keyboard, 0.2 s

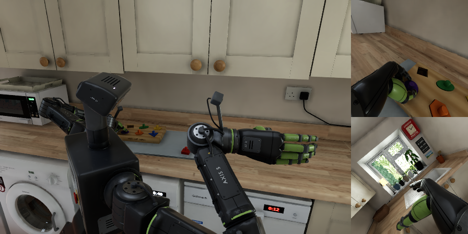R 282 245 523, 85 14 52, 53 -14 -84, 96, tips 15 -12 123, 21 106 124, 4 106 125, -13 107 122, -28 104 102. L -329 593 1359, 52 68 51, 68 2 -73, 16, tips 15 -25 124, 15 -68 125, 7 -43 68, -10 -42 59, -22 -40 54. Base. Camera 665, 0 35 94, 100 0 0

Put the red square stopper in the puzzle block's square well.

L> d1 r6 s1 z4 thumb 0 3 0 index 0 -3 0 middle 0 0 1 ring 0 0 2 little 0 1 1
